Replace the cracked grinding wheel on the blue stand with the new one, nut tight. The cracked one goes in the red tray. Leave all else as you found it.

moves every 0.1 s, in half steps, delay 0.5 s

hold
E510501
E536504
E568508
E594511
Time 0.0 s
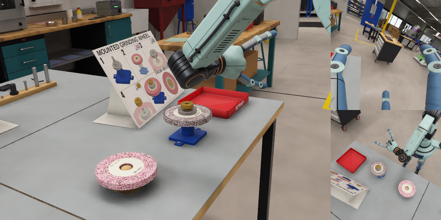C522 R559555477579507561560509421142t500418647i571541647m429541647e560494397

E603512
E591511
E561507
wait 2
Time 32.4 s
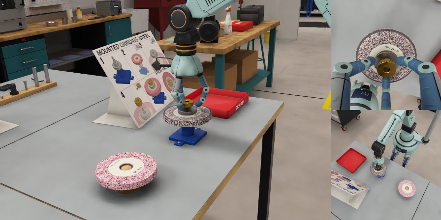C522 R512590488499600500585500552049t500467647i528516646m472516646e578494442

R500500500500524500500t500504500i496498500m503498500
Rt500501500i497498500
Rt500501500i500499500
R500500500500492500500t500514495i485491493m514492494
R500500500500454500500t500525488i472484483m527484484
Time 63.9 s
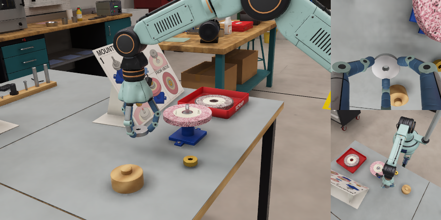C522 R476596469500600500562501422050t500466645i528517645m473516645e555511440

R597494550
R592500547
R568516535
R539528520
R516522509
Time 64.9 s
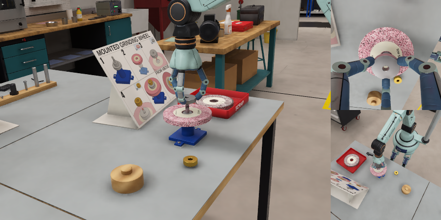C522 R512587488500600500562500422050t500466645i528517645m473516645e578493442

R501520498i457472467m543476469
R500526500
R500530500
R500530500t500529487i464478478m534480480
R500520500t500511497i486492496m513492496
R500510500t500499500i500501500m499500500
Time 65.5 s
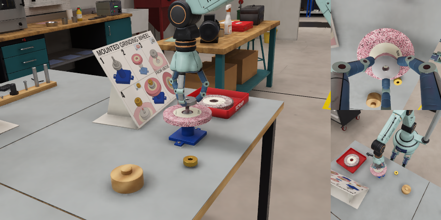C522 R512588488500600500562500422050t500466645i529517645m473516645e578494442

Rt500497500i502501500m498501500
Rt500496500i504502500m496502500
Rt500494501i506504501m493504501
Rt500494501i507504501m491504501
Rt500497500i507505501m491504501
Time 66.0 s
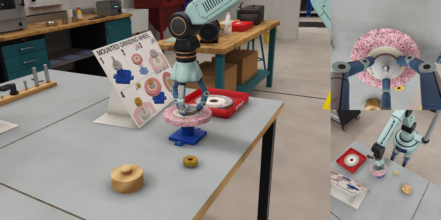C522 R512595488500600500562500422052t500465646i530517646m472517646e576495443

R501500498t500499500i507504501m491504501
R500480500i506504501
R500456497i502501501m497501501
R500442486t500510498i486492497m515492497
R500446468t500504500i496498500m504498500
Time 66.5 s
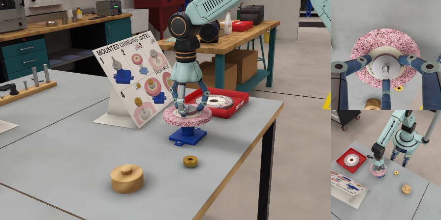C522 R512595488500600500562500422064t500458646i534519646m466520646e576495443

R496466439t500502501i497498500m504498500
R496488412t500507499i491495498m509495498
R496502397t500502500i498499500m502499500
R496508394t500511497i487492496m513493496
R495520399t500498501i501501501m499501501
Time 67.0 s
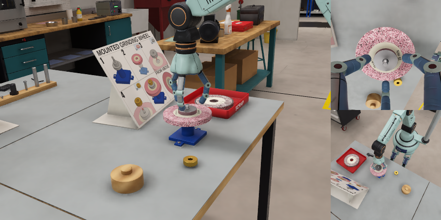C522 R512586486500600500562500421059t500463645i533519646m467519646e580492440

R497536403t500508498i489494497m511494497
R497558424t500496502i506503503m495503503
R498578447m495503502
R499580473i507504502
R500564490
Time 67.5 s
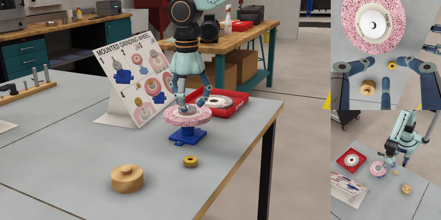C522 R510584461500600501562501422042t500470645i524514644m475514644e585487430

R501538498
hold
hold
hold
R500530500
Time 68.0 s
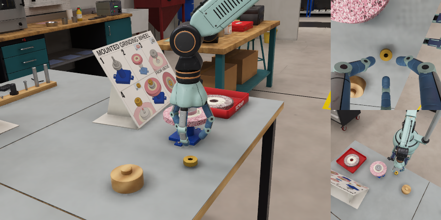C522 R510601446500600501562500422050t500467647i529517647m472517646e579490429

R500556500
R500554500
R500534500t500506500i495497500m505497500
R500518500t500504499i496497499m504497499
R500508500t500517494i480488491m520488491
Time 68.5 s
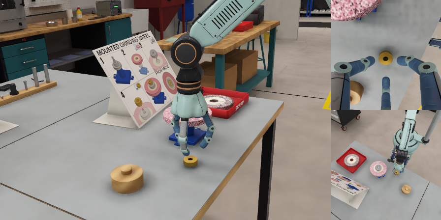C522 R510605446500600500562500422051t500466647i529517646m471517646e577491430

Rt500505500i496498500m504498500
R500500500t500496502i504502502m497502502
Rt500511496i485491494m515492494
Rt500529485i466480477m534480477
R500498500t500537476i458476463m541476463
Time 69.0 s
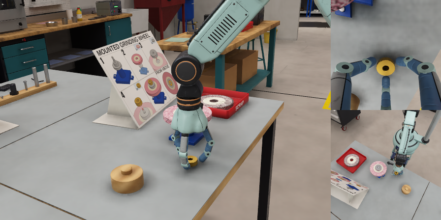C522 R510615446500600500562500422041t500471646i525514646m475514646e572494431

R500478500i459477464m540477464
R500454500m540477465
R500426500t500534478
R499404504m540476464
R500398517500498500500
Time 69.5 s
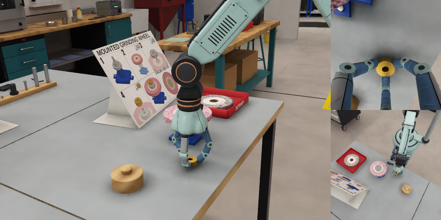C522 R510616446500600500562500422030t500476645i520511645m481511645e572494431

R500402534
R501424562500496497500
R503448587500496497500
R503474600500496500500
R505486608500494500500
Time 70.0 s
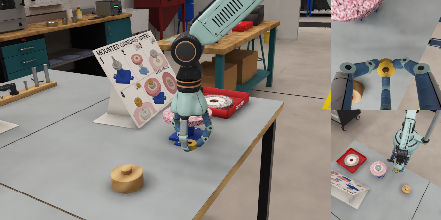C522 R510598447499600500562501422029t500477644i519512645m481511645e582488429

R505496608500494500500
R504502606503496500500
R503516580503496500500
R502526546
R501520520
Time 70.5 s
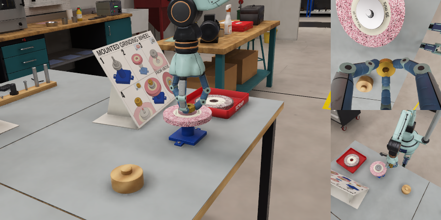C522 R511583467500600500565500424029t500477644i519512645m481511645e583489434

hold
R500500500
hold
hold
R500506500
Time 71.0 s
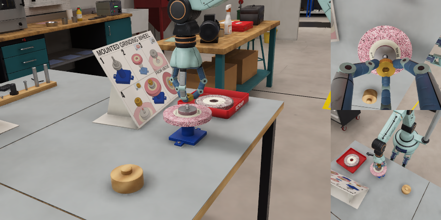C522 R512586488500600500568499426029t500477644i519512645m481511645e578493442

R498512499
R498518499t500533479i460475464m541477464
R500518500
R500512500
hold
hold
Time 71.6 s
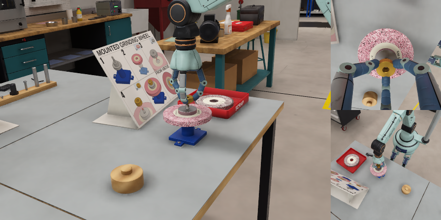C522 R511587488500600500568500426029t500477644i519512645m481511645e578493442

R500504500500546500500
R500504500500592500500
R500504500500610500500
R500504500500612500500
R500504500500614500500
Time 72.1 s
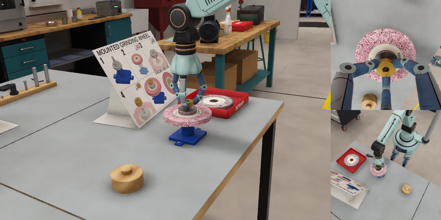C522 R512590488500600500564500423029t500477644i520511645m482512644e577494442

R501504498500614500500
R501504498500614500500
R501504498500612500500
R501504498500612500500
R501504498498612499500
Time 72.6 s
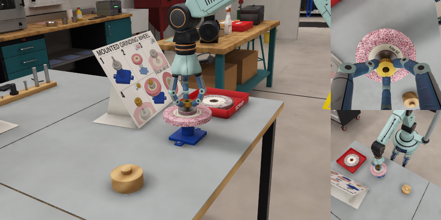C522 R511590488500600500480500402029t500477644i520511645m482512644e577494442

R501504498498614499500
R501504498500614500500
R501502498500612500500
R500502497500612500500t500533480i459477464m539476464
R500502497500612500500
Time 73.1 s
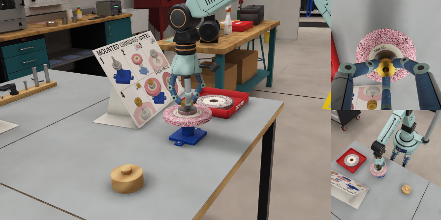C522 R512590489500600500402500479029t500477644i520511645m481512644e577494442

R500502497500614500500
R500502500500612500500
R500502500500612500500
R498502499499614502500
R498502499499612502500
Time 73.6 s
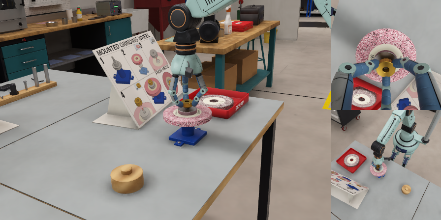C522 R512590489500600500425500566029t500477644i520512645m481512644e577494442

R500502500500612500500
R498502499498614499500
R498502499500610500500
R500502500500612500500
R500502500500612500500
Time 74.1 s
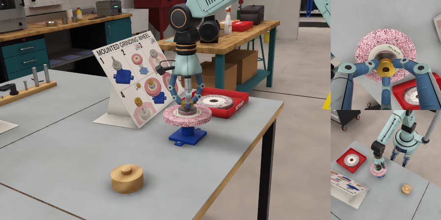C522 R512590488500600500530500595029t500477645i520512645m481512644e578494442

R499502502500614500500t500526486i466481475m532480475
R499502502500612500500t500509496i487493494m513492494
R500502500500604500500t500499500i501500500m500501500
R500502500500566500500t500497500i502501500m498501500
Rt500496500i503502500m497502500
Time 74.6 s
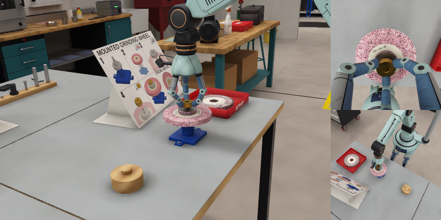C522 R512590488500600500595500533029t500477645i520511645m481512644e577494442

R499502502500504500500t500492501i506505501m492504501
Ri507505501m491504501
R500500500t500496501i505503501m494502501
R500500500500492500500
R500500500500454500500
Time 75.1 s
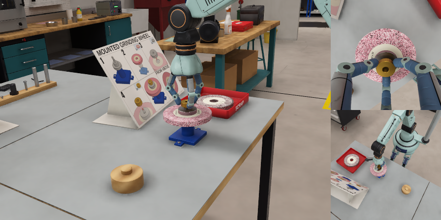C522 R512590488500600500593500463036t500473645i523513645m478514645e577494442

R500500500500412500500
R500500500500392500500t500499500
R500498500500388500500
R500498500500388500500
R500500500500388500500
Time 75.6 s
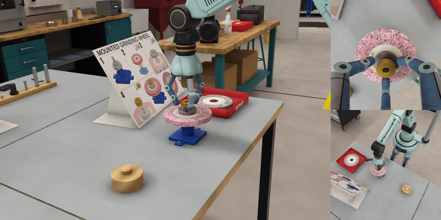C522 R512590488500600500597500476051t500467646i529517646m471517646e577494443

R500500500500388500500
R500500500499388502500
R500500500499388502500
R502500501500388500500
R500500500500390500500
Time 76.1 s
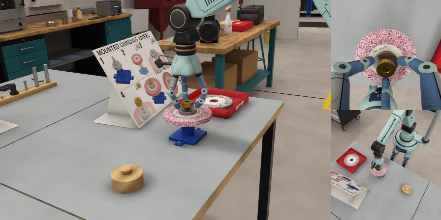C522 R512590488500600500571500570052t500466646i529517646m471517646e577494442

R500500500500388500500
R500500500500388500500
R500500500500390500500
R500500500500390500500
R500500500501390498500
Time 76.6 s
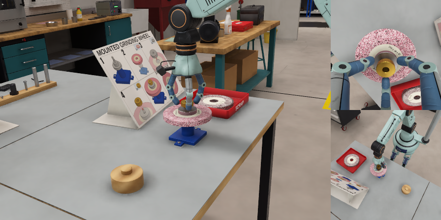C522 R512590488500600500475500597052t500466646i529517646m471517646e577494442

R500500500501388498500
R500500500500390500500
R500500500500388500500
R500500500500386500500
R500500500500388500500
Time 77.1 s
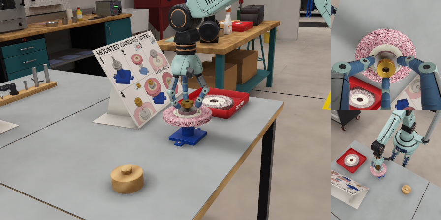C522 R512590489500600500403500526052t500466646i529517646m471517646e577494442

R500500500500390500500
R500500500500388500500
R500500500500388500500
R500500500500388500500
R500498500500390500500t500505500i496497500m504498500
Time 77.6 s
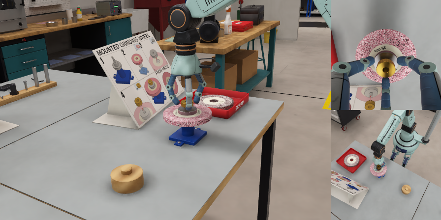C522 R512590488500600500436500423052t500466646i529517646m471517646e577494442

R500498500500388500500t500503500i496497499m504498499
R500500500500394500500t500515495i480488492m520489492
R500500500500434500500t500504501i497498501m503498501
R500500500500476500500i504503502m497502502
Rt500507498i489493496m512495496
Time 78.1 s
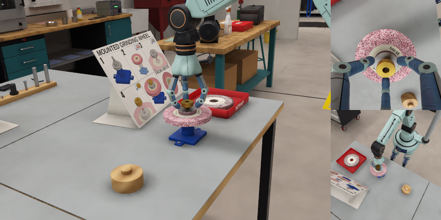C522 R512590488500600500524500403050t500467646i528516646m471516646e577494442

Rt500526487i468481479m532482480
Rt500537476i457475462m543475463
R500500500502508501500t500535477i459477463m541476464
R500498500502548501500t500534479i460478466m540477466
R500498500500588500500t500532480m539477467
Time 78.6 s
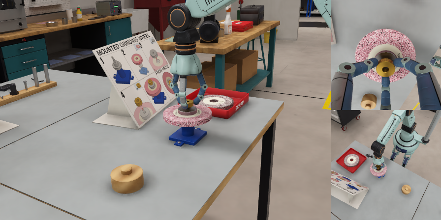C522 R512590488501600500568500427034t500475646i522512645m478513645e577494442

R500498500500606500500i460478467
R500498500500612500500m538477468
R500498500500612500500
R500498500500612500500
R500498500500614500500
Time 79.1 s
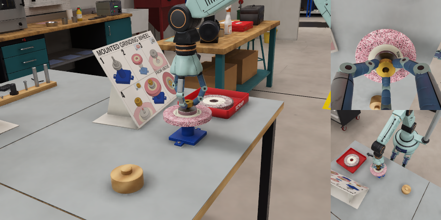C522 R512590488500600500540500408030t500477645i520511645m481512645e577494442

R500498500500612500500
R500498500500612500500
R500498500500610500500
R500498500500614500500
R500498500500614500500
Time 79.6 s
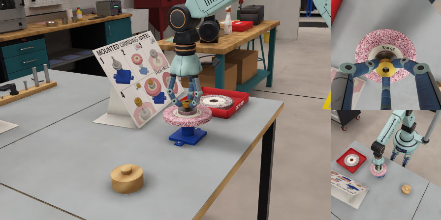C522 R512590488500600500441500419030t500477645i520511645m481512645e577494442

R500498500500612500500
R500498500500612500500
R500498500500610500500
R500498500500612500500
R500498500500612500500
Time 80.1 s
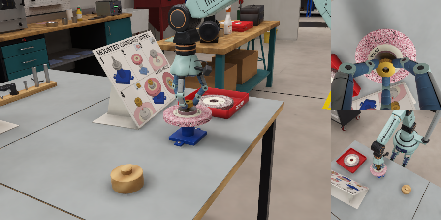C522 R512590488500600500401500510030t500477645i520511645m481512645e577494443

R500498500500610500500t500531481i461479468m538476468
R500498500500612500500
R500498500500612500500
R500498500500612500500
R500498500500612500500
